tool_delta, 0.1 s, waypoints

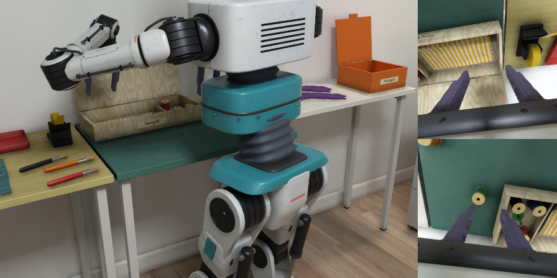R -18 474 1744, -12 97 20, -86 0 -52, 56. L -382 399 1516, -26 87 43, -86 0 -51, 78. Base. Camera 580, -1 36 93, 100 2 0

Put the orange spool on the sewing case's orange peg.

R558434485500497501500 L501500501500500501500 B500500500
